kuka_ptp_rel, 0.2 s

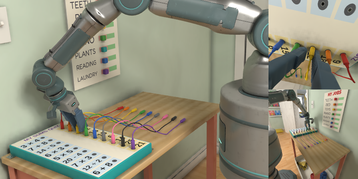R joints -5 67 65 -24 65 138, 667 -35 56, -22 -39 -89, 87 -49 -1, 18. Torso joints 179. Base. Camera 187 1064 535, 23 -93 -29, -97 -22 -5

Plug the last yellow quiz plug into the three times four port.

PTP_REL {A1 0.05, A2 -3.29, A3 2.60, A4 -0.28, A5 -0.96, A6 -2.31}
